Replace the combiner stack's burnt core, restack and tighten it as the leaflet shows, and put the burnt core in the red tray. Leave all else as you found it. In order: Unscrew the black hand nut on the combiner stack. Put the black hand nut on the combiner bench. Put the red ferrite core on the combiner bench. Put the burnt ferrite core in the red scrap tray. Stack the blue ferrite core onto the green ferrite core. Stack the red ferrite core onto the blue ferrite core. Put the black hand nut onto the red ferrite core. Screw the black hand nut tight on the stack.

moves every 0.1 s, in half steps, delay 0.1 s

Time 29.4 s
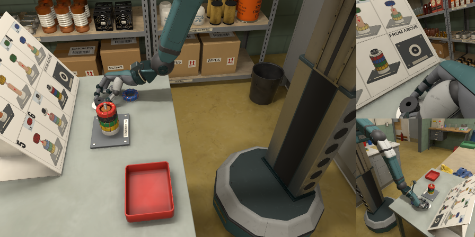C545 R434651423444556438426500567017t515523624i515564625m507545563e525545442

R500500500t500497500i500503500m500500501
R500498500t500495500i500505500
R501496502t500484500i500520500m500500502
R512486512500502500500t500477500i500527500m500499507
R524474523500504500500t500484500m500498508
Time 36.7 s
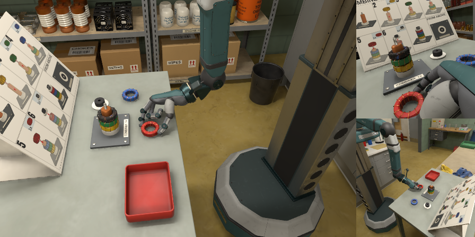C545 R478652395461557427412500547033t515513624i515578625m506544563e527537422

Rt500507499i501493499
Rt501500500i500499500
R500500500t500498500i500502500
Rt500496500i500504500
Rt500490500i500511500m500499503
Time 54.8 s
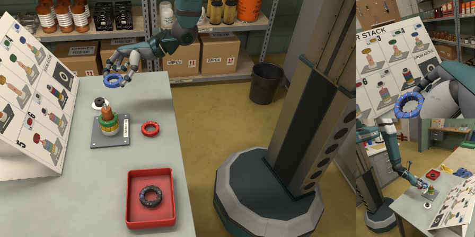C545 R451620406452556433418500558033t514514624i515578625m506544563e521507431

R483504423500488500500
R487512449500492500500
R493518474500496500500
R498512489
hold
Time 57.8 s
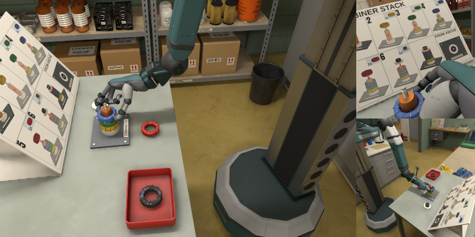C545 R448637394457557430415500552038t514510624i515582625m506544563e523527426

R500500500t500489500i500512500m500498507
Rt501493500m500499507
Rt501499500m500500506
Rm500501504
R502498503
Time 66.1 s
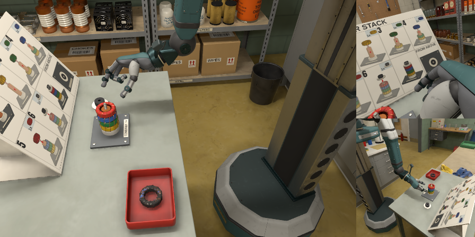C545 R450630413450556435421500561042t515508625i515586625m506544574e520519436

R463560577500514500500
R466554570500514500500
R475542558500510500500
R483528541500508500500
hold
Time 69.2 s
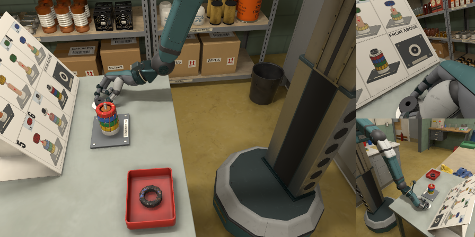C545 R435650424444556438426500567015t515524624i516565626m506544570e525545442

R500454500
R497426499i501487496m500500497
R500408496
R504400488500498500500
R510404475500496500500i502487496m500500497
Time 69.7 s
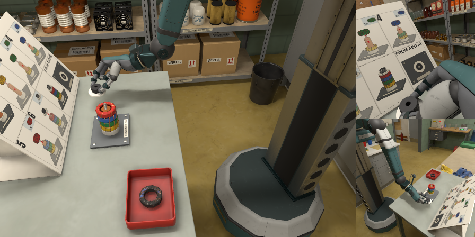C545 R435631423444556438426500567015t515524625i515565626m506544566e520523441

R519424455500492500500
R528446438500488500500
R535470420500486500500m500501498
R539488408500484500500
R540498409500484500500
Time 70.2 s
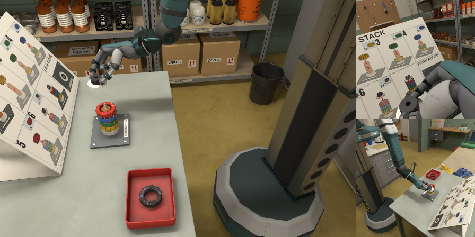C545 R443619406451556433419500559016t515524625i515565626m506545563e521509432

R536504421500486500500
R526514447500490500500
R514520470500494500500
R505514485
hold
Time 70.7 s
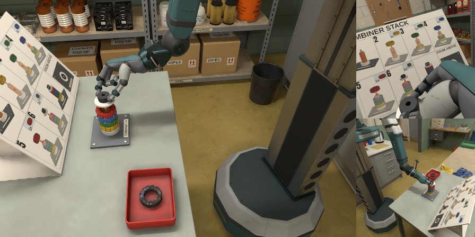C545 R449622394457556429415500552016t515524625i515565626m506545562e522511425

hold
hold
R498502504
R496506505
R497508502
R498508501
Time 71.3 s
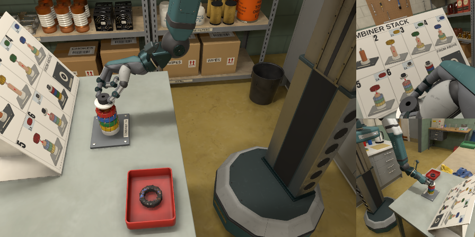C545 R448623394457556429415500552016t515524625i515565626m506545562e522512426

R500508500
R501508502
R501510502
R500510500
hold
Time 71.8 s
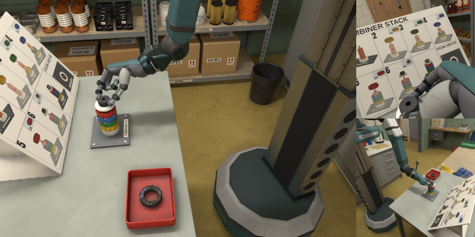C545 R448625395457556429415500552016t515524625i515565626m506545562e522515426

hold
R500502500t501510498i502490497
R500504500t500503499i500497499
R500502500t500499500i500501500
Rt500497500i500503500
R497498495510496496500t500495500i500505500
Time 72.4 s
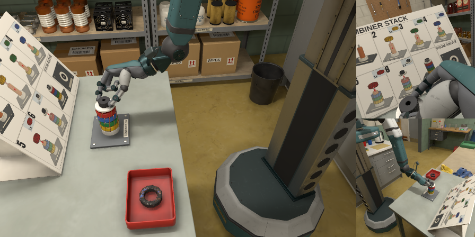C545 R448626394457556429415500552019t516522625i515567626m506545562e522515426

R494496490521488492500t499484500i500519500m500499505
R494494483536480490500t499474499i500529499m500499506
R495494477546470488500t500481500i500523500m500501507
R500492474552464489500t500490499i500511499m500500506
R509494476553458495500t500499500m500500505
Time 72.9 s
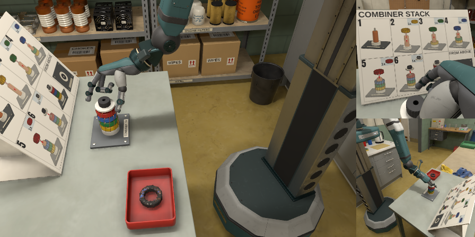C545 R448625390476580446405493532056t515499624i515595625m506545570e523507424

R517498478553454502500i500499500m500499504
R523500484549452507500
R528502492547454516500
R531506500544454522500
R528508507539460525500
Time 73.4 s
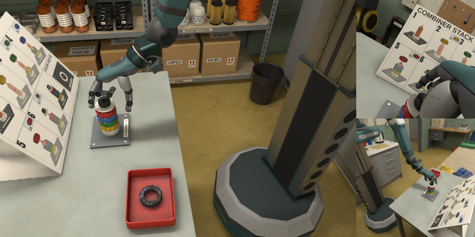C545 R454626389482596479404478484055t515499624i515594625m506544574e525502420

R522508510532470525500
R513506506517482516500
R504504502506494506500
R500502500
R500500500
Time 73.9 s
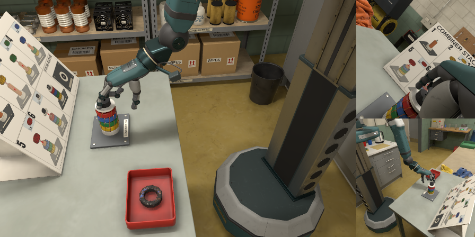C545 R457628391473596490410471466055t515499624i515594625m506544574e525503420

hold
R502508503
R500516507500502500500
R490518518500504500500
R482512528500506500500
R489512540499508498500
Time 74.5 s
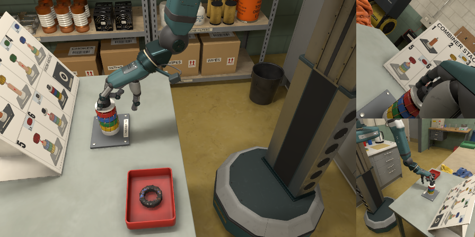C545 R456630393472595490410470468056t515499624i516596625m506544574e524506421

R506510548499508498500
R527508544501506497500i498493501
R542506533i499489502
R549504514i501487503
R542504493502496499500i502487503
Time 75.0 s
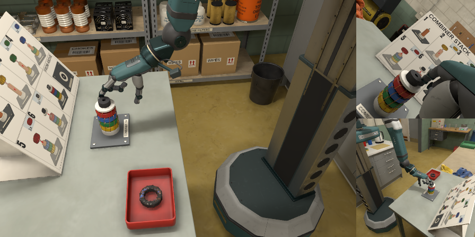C545 R460631402471595491409470472058t515499624i514600624m506544574e523504425

R528506473502494499500i501487502
R516508462501492497500i502488502
R501508452501492497500
R484510451502492496500i504491502
R468512463i504494501
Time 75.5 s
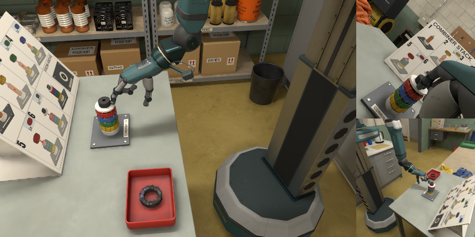C545 R464630395470595489411468468053t515499624i513590626m506544574e525504420

R459514483501500494500i504497501
R462514507501504494500i503497501
R472514527501506494500
R487514541501508494500i500497500
R504512549501508494500
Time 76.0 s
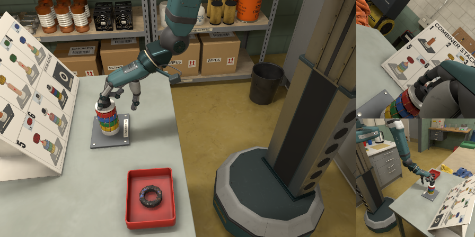C545 R455630394470595490410469469055t515499624i520595626m506544574e524506422

R524510551501508494500i496491501
R541506543i495484502
R551506518501500497500i498481503
R546506491502496499500i500484502
R530508472501494497500i500486502
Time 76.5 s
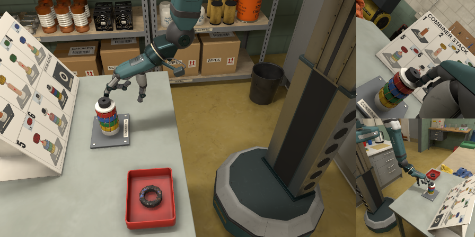C545 R462630402471595491409470472055t515499624i515596625m506544574e523504424

R515510460501492497500
R500510455501492497500
R486512455501492494500i503490501
R471512464501496494500i504492501
R460516480i504496501
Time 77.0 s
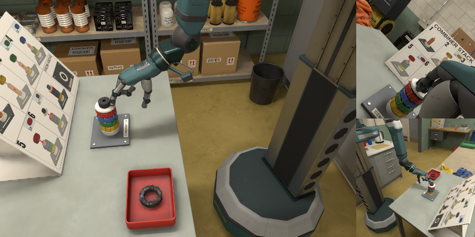C545 R462630393470595489411468467051t515499624i513587626m506544574e525505420

R461516505503504493500i503499501
R470516528503506493500i503499501
R487516541501508494500i501499500
R504514549501508494500
R524510551501508494500i496492501
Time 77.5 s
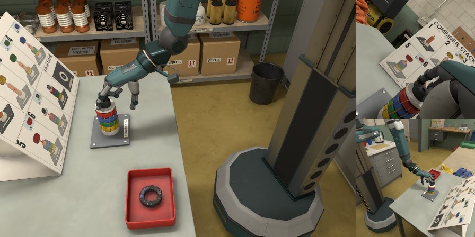C545 R455631395470595490410469470057t515499624i521600625m506544574e523506423

R541506543i494485502
R552506520i498481503
R546506491502496499500i500483503
R529508470501494497500i500486502
R515510460501492497500
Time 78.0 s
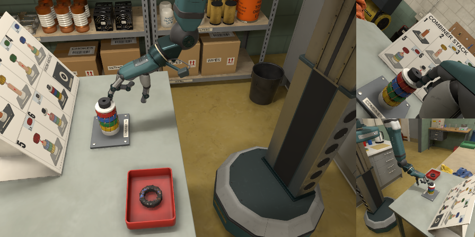C545 R464631400471595491409469471055t515499624i514595625m506544574e524504423

R500510455502492496500
R485512453502492496500i503490501
R471514464i504493501
R461516482501500494500i504496501
R462516507502504492500i503498501
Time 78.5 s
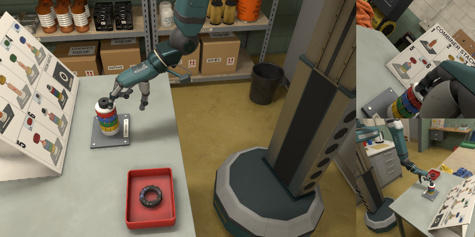C545 R460630391470595489411468467052t515499624i515588626m506544574e525506420

R470516528503506493500i502498500
R487514541501508494500i500498500
R504512549501508494500i499495500
R523508552501508494500i497491501
R541506543i496485503
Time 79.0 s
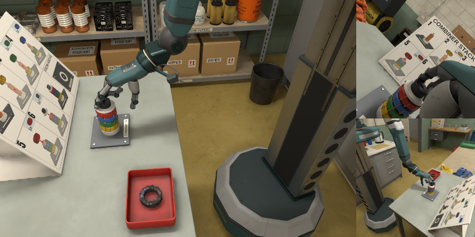C545 R455631398471595491409470471059t515499624i520604623m506544574e523506424

R554506519i497481503
R546506491500496500500i499484502
R529510470502494499500i499486501
R515510460501492497500
R500510455501492494500
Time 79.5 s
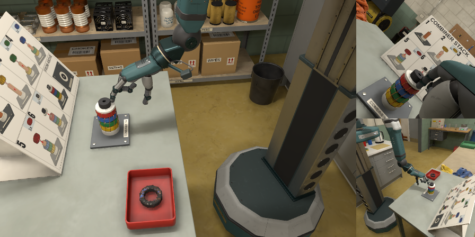C545 R464631399470595490410469470054t515499624i512593625m506544574e524504422

R485510453501492494500i503490502
R471512464
R460516480501500494500i504496501
R462516507501504494500i503498501
R471516530503506493500i503498501
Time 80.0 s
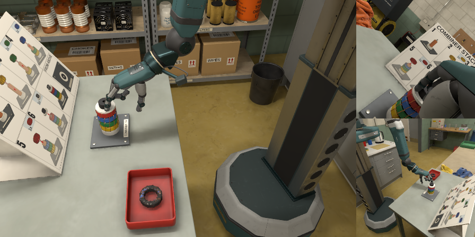C545 R458630391470595489411468468052t515499624i515589626m506544574e524507420

R487514543503508493500i500498500
R504512552501508494500i499496500
R522510555500508496500i497491501
R540506546i496485503
R552506520i497481503
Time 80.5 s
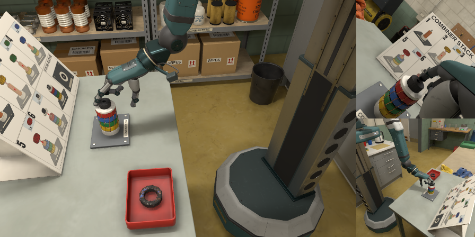C545 R456632401471595491409470472059t515499624i517603624m506544574e523505425

R548506489502496499500i498483502
R530508469501492497500i498485501
R518506461502490496500
R512498462509486495500
R508488467516484495500i503489501
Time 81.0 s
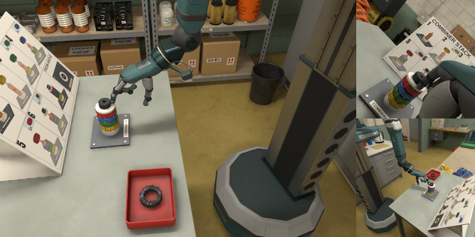C545 R465631397471595491410470468054t515499624i512592625m506544574e524503421

R502484468521480496500i503492501
R496484474524478497500i502501501
R496488486515486498500i501509500
R500494496506494499500i500510499
R501498497
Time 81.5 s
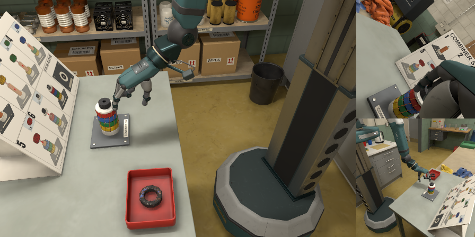C545 R465628392474596502416478451052t515499624i515589626m506544574e526499419

Ri500504499
hold
hold
R498498497503498498500t500505500i500495500
R493496493507494496500
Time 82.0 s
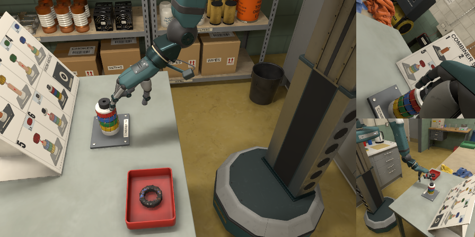C545 R465627392475597503416479450053t515500624i515593625m506544574e526498418

R485496488513490494500i500494500
R482496485515486493500t500505500i500495500
R478494488516486495500t500505500i500495500
R475494490514488496500i500495500
R472496493514488496500t500504500i500495500
